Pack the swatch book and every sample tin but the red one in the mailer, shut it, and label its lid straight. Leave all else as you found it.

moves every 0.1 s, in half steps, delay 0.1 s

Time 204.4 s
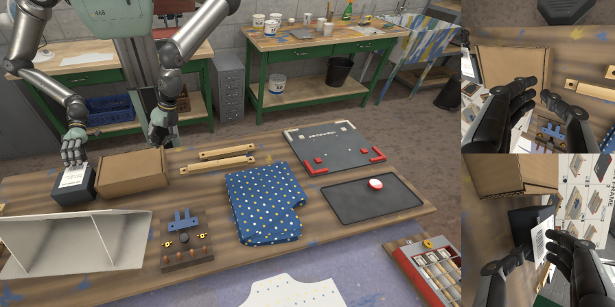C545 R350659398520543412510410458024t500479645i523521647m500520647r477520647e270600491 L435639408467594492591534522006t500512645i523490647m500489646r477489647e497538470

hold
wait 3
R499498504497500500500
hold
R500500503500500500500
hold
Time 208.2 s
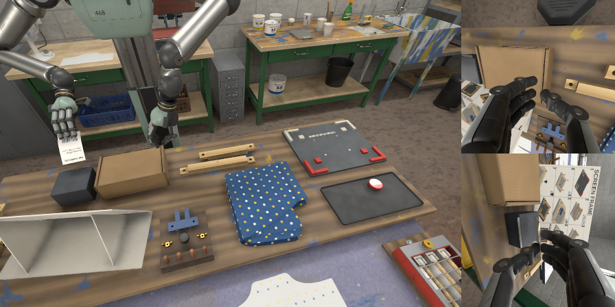C545 R352630410529554421519416450000t500496643i523513647m500510643r477513647e257585490 L435639408467594492591534522006t500512645i523490647m500489646r477489647e497538470

R566492486506446505500e487438440
R568502483506442505500
R570502482506440505500
R573500482506440505500
R574500480506440505500
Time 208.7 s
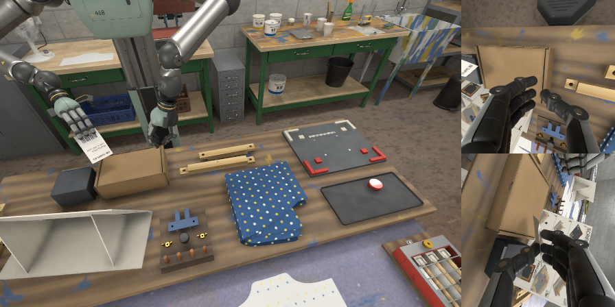C545 R371628406560559446548419465000t500496643i523513647m500510643r477513647e255572474 L435639408467594492591534522006t500512645i523490647m500489646r477489647e497538470

R577500477506438505500
R578500478506438505500
R578500478506440505500
R578498478506442505500
R577498480505444507500
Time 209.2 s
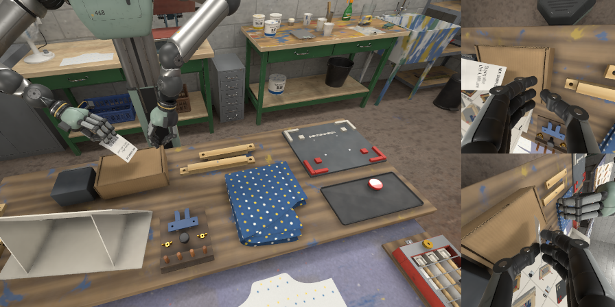C545 R392629401576564489564423494000t500496643i523513647m500510643r477513647e272578454 L435639408467594492591534522006t500512645i523490647m500489646r477489647e497538470

R573498482503446505500
R554496487503458505500
R536496492502472504500
R517496499
R503498503500496500500
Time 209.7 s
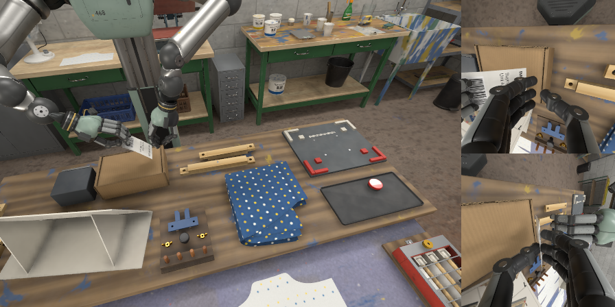C545 R408629398572567520564426518000t500496643i523513647m500510643r477513647e299573434 L436639408467594492591534522006t500512645i523490647m500489646r477489647e498538470

hold
hold
hold
hold
R496512502
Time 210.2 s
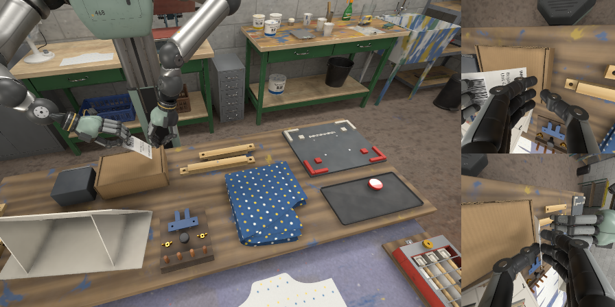C545 R408629398572567520564426518000t500496643i523513647m500510643r477513647e301573434 L435639408467594492591534522006t500512645i523490647m500489646r477489647e498538470

R492526501499502501500 L499498501
R486532501 L490502496
R482534500 L480508490501498499500
R477534496500500503500 L472512486500498497500
R474530496 L469512483500498497500
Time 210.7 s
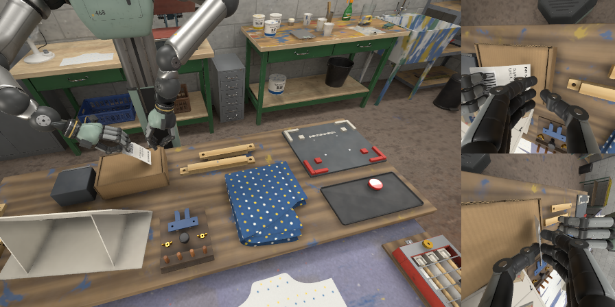C545 R404637397571568519565426518000t500496643i523513647m500510643r477513647e300575435 L433641406467594492591534523006t500512645i523490647m500489646r477489647e495539468

R474528496499500501500 L472512483
R473528497497500503500 L472514483500498497500
R474526496499500504500 L471514485
R476526497 L471512485499498499500
R479524497499500504500 L475510486
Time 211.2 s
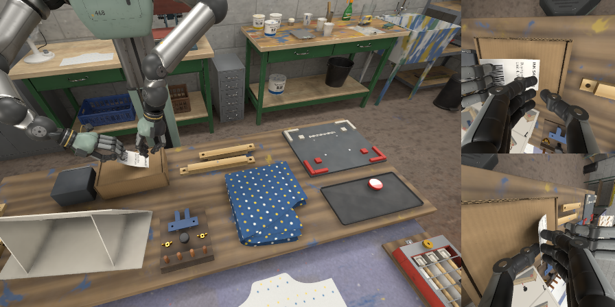C545 R397645395569570519567428518000t500496643i523513647m500510643r477513647e299576436 L425645401469595492592532524006t500512645i523490647m500489646r477489647e487542462

R480520498 L480508490501498499500
R489510498 L488504495
hold
R502498504499500501500
hold
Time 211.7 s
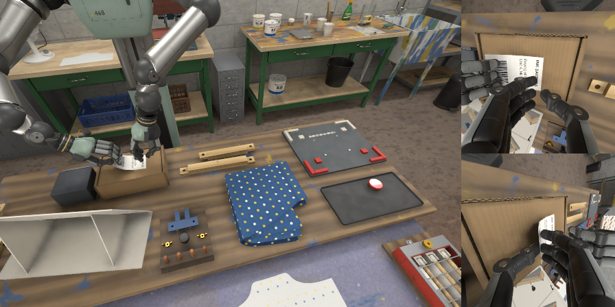C545 R394649394568571519568429519000t500496643i523513647m500510643r477513647e299576436 L421647398470595492592531525006t500512645i523490647m500489646r477489647e481544459

hold
hold
hold
hold
L503498503
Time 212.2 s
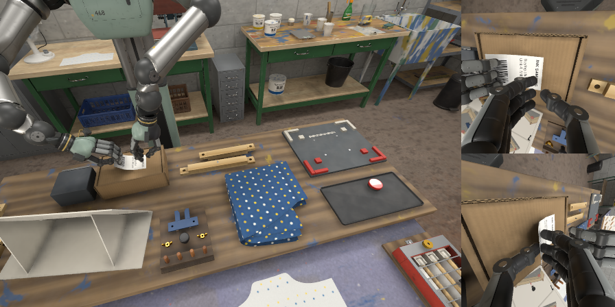C545 R394649394568571519569430519000t500496643i523513647m500510643r477513647e299576436 L421647398470595492592531525006t500512645i523490647m500489646r477489647e481544459

hold
hold
hold
R499498504 L488506505
L474514509497500500500
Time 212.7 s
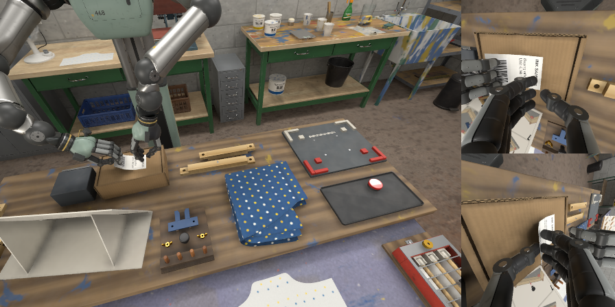C545 R394649394568571519569430519000t500496643i523513647m500510643r477513647e299576436 L421647398470595492592531525006t500512645i523490647m500489646r477489647e481544459

L467520510
L467522510
L472524507
L482524505
L492522506e483510493
